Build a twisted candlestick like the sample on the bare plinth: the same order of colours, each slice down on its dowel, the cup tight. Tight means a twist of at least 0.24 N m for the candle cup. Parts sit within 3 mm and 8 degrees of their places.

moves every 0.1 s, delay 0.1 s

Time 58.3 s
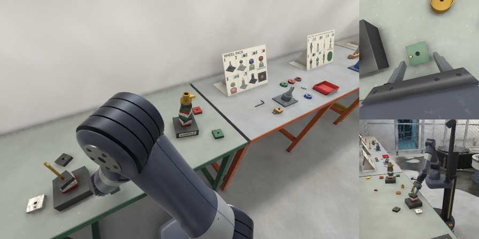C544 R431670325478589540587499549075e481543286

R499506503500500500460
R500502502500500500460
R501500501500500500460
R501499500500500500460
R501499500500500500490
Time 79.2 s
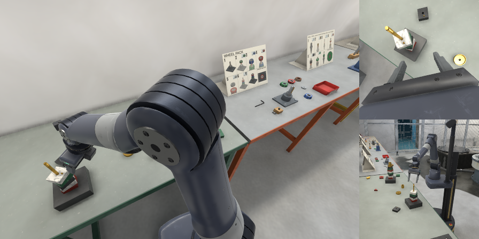C544 R413626325456589511524500597075e501532283

R553499528500506498500
R553501528500506498500
R554502529499507498500
R554503529499507498500
R554504528500507498500
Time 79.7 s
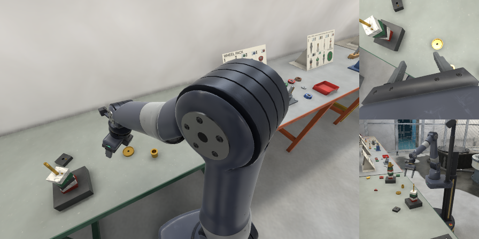C544 R444626342460591515536500593075e517528281

R553504528500507498500
R553504528499507498500
R554505528499508498500
R554505528500508498500
R554505529500508497500
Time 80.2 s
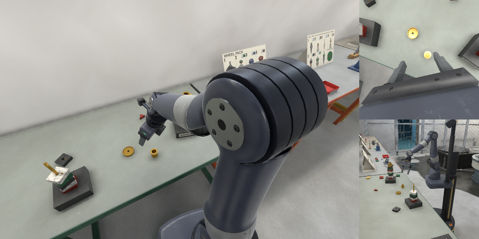C544 R473628357465592519549500587075e523527282

R553505529499508497500
R553506530499508498500
R552505530499509498500
R552506530499509498500
R552505532500509498500
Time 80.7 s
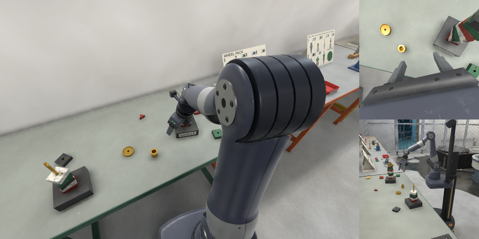C544 R498631371470593522560500580075e526528288

R551506533500510499500
R550506534500511499500
R549506536500511499500
R547507538501511500500
R544508541501512500500
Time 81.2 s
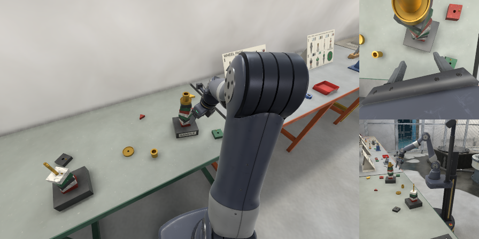C544 R525634389476593526574500567075e532532301

R539509544501513500500
R532511548502514500500
R524514552502515501500
R510518553502514500500
R497522554501513500500
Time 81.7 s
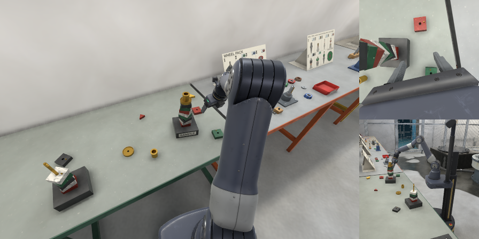C544 R542640414482593533588501547075e539543320

R485527549501511500500
R480532543501508500500
R480533534501505500500
R483532526501503500500
R488524516501502500500
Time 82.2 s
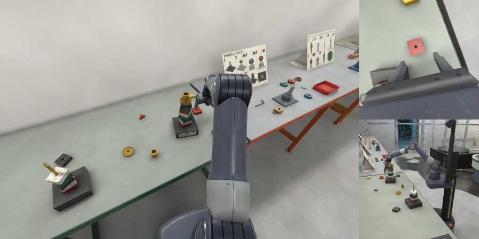C544 R534658438487593536595501533075e535565342

R494516508
R497507503
hold
R500499500
hold
hold
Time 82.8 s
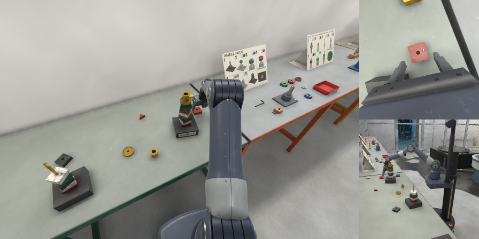C544 R532662440488592536595500532075e535569344

hold
hold
hold
hold
hold
R499499499
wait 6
R499505501
R498512503
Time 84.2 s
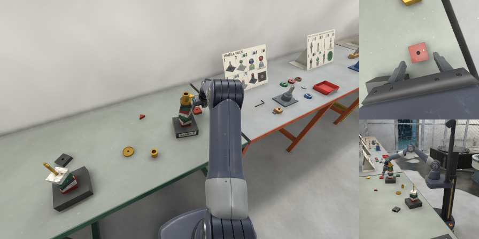C544 R532663441488592536595500532075e534569345

R498517506
R498519507
R498516506
R499511504501500500460
R499506502501500500460
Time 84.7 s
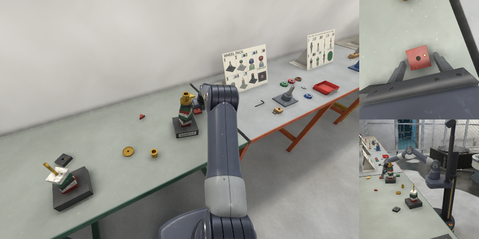C544 R530672444488592536595500532069e534577349

R500502500500500500460
R500500499500500500460
R501500499500500500490
R500500499500500500490
R500500499500500500490
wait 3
R500492499
R500482499
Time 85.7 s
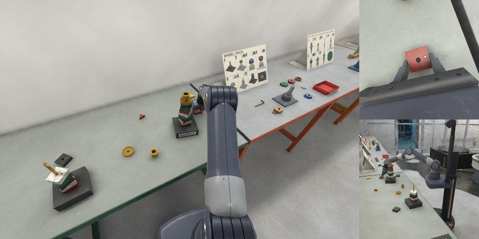C544 R530673444488592537595500532054e534577349

R500467500
R500454500
R499445500500501500500
R496441499
R492439499500501500500
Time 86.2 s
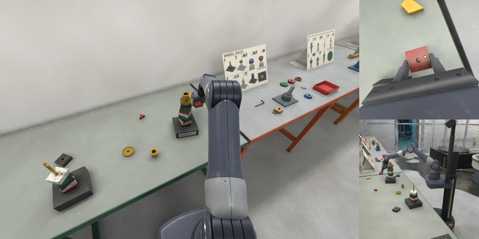C544 R530654444488592536595500531054e533569344

R488441497500501500500
R481445492500502500500
R473448487500502500500
R465457480499503500500
R460464475499503500500
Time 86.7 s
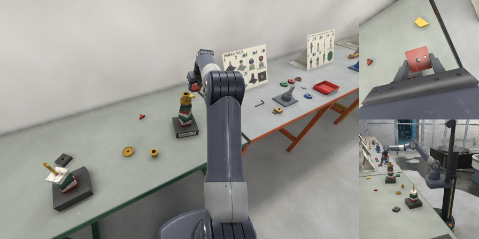C544 R519622440489592537596500528054e527555334

R457472471499503500500
R456476467499503500500
R455479465498503500500
R455481463498502500500
R456484463499502500500
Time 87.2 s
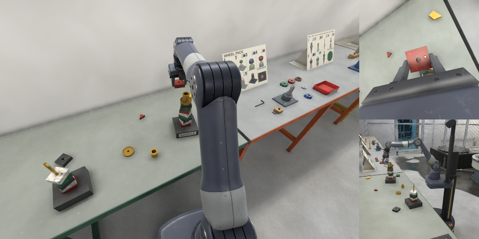C544 R498609426492593535597500523054e519545322

R456485462500503500500
R457485461
R456486460499502500500
R457487460499502500500
R457488460500502500500
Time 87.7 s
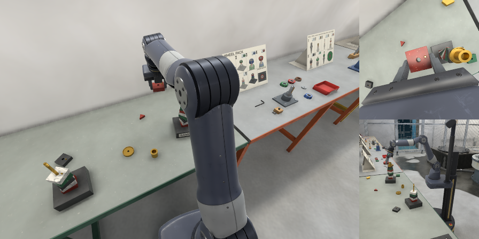C544 R474601405494594535598500518054e512538308

R458488460500502500500
R459489459500502501500
R458490459500502501500
R459491458500502500500
R459492459501502500500
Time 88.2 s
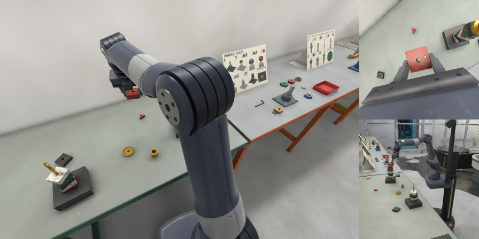C544 R450596384495594535599500514054e506534297

R458492458501502501500
R459493458500502501500
R460495458500502500500
R460496457501502500500
R460497457501502501500
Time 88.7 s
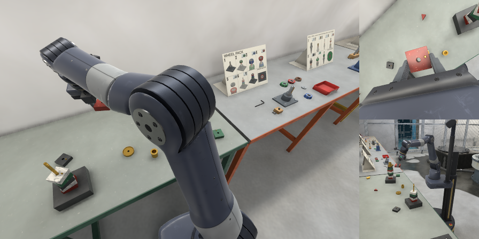C544 R425592359497593536600499510054e496535289

R460499457
R461502456500502500500
R462505456500502500500
R461508456500502501500
R462512457
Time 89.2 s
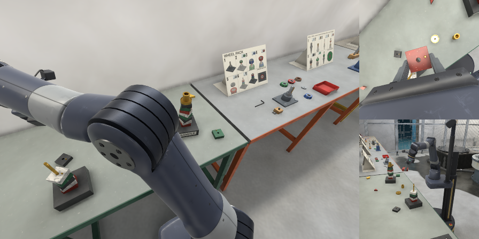C544 R406593338498593537600499506054e485540285

R465518459501501500500
R472524466501501500500
R480527474500501500500
R489523486
R496517494
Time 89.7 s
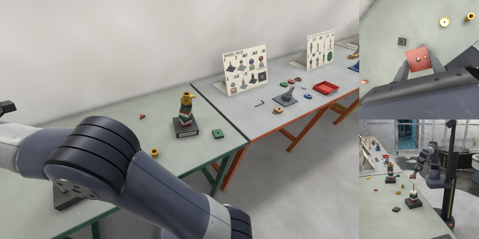C544 R388606318500592538600499503054e471549279

R501508499
hold
R501498500
hold
hold
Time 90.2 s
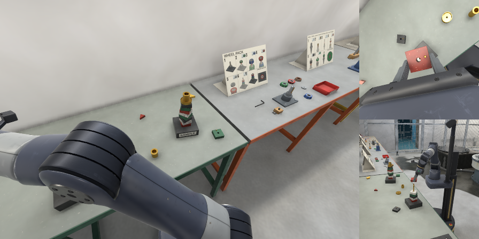C544 R387609317499592538600499503054e470550279

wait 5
R502499500
R503499501
hold
hold
R501499499
hold
hold
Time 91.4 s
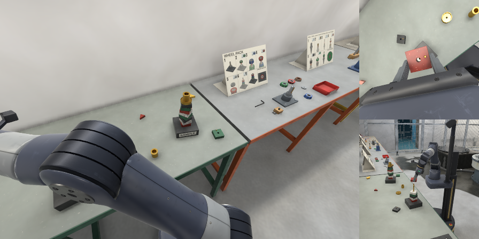C544 R387609317499592538600499504054e471549279

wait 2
R501503500501500502500
R501508500503500503500
R502512500503499503500
R501515500
R501515500
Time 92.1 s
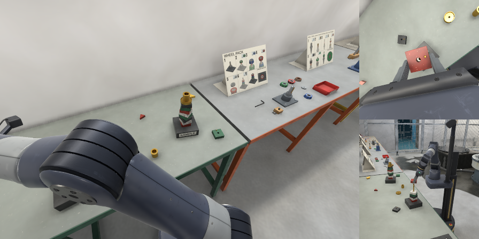C544 R387614317496591541600503504054e472548278

R501513500
R502511499
R502510499
R502509499
R502507500
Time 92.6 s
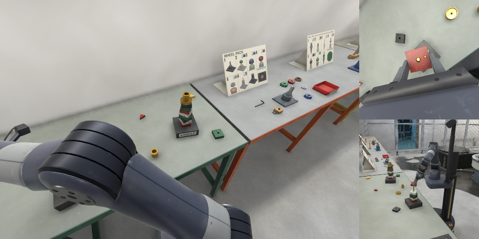C544 R387621317496591541600503504054e471549278

R502504500
hold
hold
hold
R502504500498501498500
R501510501497501497500
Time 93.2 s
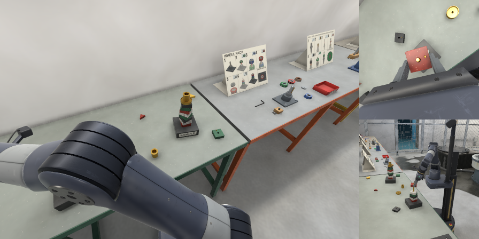C544 R387623317497592540600502504054e470550278

R501520501498500497500
R501525500
R501523500
R501516500
R501510500
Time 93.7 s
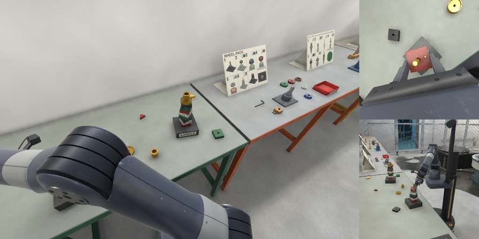C544 R387634317499592538600499504054e467553279

R501508500
hold
hold
R501500500499500500518
hold
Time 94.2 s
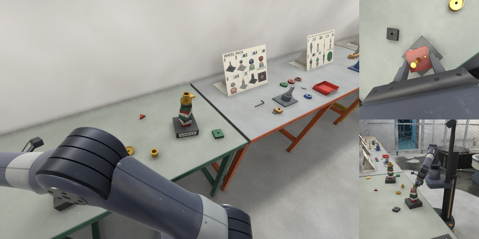C544 R387636317499592538600500504055e466554279

R501499500
hold
hold
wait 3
R502492497
R503484493500500500503
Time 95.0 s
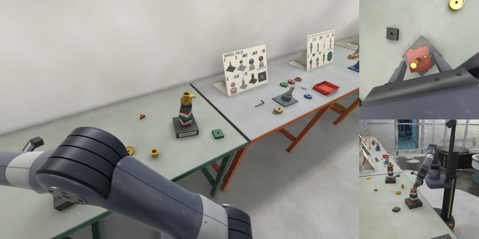C544 R387636317499593538600499504072e466553279

R509475487
R518471484500499500500
R536474487
R551480492500498500500
R559487500499498500500
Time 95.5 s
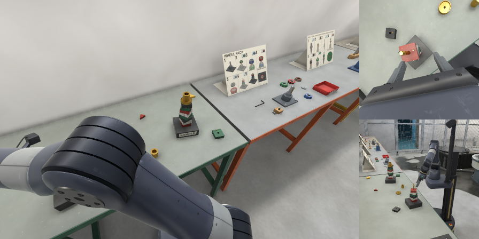C544 R401623311498593538600500506075e481541275

R560492507499498500500
R559497513499499499500
R559500515499499499500
R558502518499498499500
R558503520
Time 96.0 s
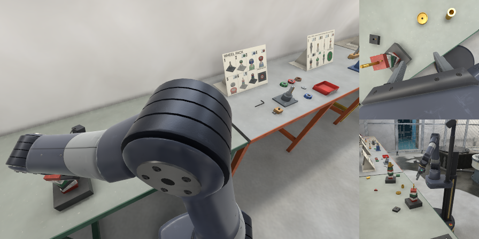C544 R429622316497593536600500509075e502531275

R558505522499499500500
R556506523499499500500
R555507524499499499500
R555508525499499499500
R555509526
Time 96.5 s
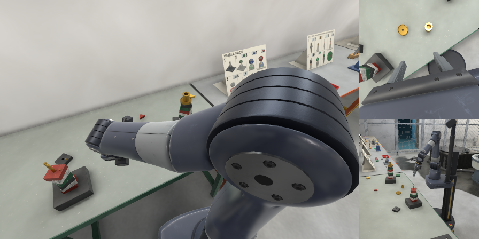C544 R462626330496594534599500512075e525526271

R554510527500499500500
R553511528500498499500
R553511528500498499500
R552512529
R552513530500499500500
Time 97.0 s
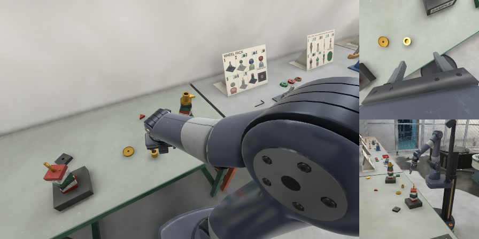C544 R491632344495594533599500515075e530526268

R551514531
R551514531501499499500
R551515532501499499500
R550516532500499499500
R549517532500498499500
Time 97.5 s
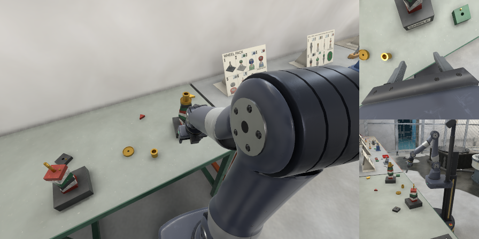C544 R518640361494594533598501518075e529527281

R548518533
R548519533501499499500
R548521534501499500500
R547522534500498500500
R544523533500498499500
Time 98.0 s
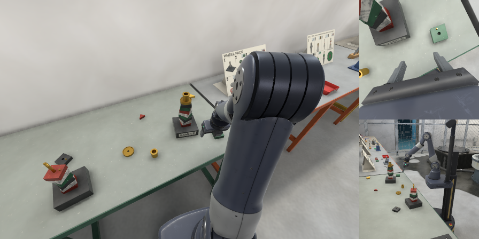C544 R541649376492594533598501520075e535531298

R538524531
R531524526500499500500
R520520519500498500500
R510514511
hold
